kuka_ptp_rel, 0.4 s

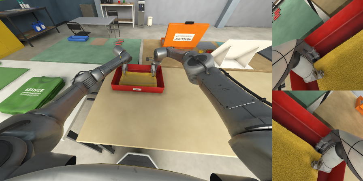R joints 86 19 -109 23 -64 52 -162, 825 -80 33, -27 0 -96, 96 3 -27, 27, tips 15 29 134, 25 73 135, 6 73 135, -11 72 131. L joints 63 25 -47 56 46 -76 37, 820 182 33, -27 0 -96, -96 -3 27, 26, tips 15 -29 134, 25 -72 135, 6 -72 135, -11 -72 131. Torso joints 701. Base. Head 6 49. Camera 136 8 576, 65 6 -76, 10 -100 0

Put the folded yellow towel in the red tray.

R: PTP_REL {A1 1.01, A2 1.95, A3 -0.66, A4 4.39, A5 -1.75, A6 -3.51, A7 2.94}
R: GRIP(14.3)
R: SET_thumb({thumb_x 0.3, thumb_y 4.8, thumb_z -1.0})
R: SET_index({index_x -0.8, index_y -3.2, index_z -0.3})
R: SET_middle({middle_x 0.0, middle_y -2.3, middle_z -0.5})
R: SET_ring({ring_x 0.0, ring_y -3.5, ring_z 0.0})
L: PTP_REL {A1 -1.16, A2 1.01, A3 0.27, A4 2.90, A5 -1.94, A6 1.65, A7 1.30}
L: GRIP(25.5)
